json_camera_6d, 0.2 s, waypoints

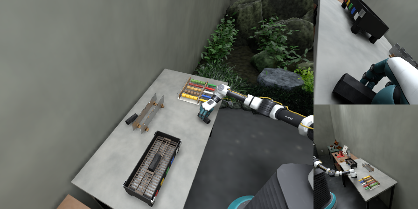R 355 93 1315, -22 82 53, -80 15 -57, 34, tips 15 21 125, 24 70 126, 6 70 125, -10 40 66, -21 40 60. Base. Camera 1030, -6 -72 -69
{"arm": {"position": [0.355, 0.093, 1.315], "rotation": [0.550, 0.554, -0.625, -0.805, 0.153, -0.573], "gripper": 0.034, "thumb": [0.015, 0.021, 0.125], "index": [0.024, 0.070, 0.126], "middle": [0.006, 0.070, 0.125], "ring": [-0.010, 0.040, 0.066], "little": [-0.021, 0.040, 0.060]}, "base": [0.000, 0.000, 0.000]}

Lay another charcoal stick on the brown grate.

{"arm": {"position": [0.356, 0.093, 1.315], "rotation": [0.550, 0.554, -0.625, -0.805, 0.153, -0.574], "gripper": 0.019, "thumb": [0.016, 0.029, 0.123], "index": [0.023, 0.068, 0.125], "middle": [0.006, 0.068, 0.125], "ring": [-0.010, 0.040, 0.064], "little": [-0.021, 0.040, 0.059]}, "base": [0.000, 0.000, 0.000]}
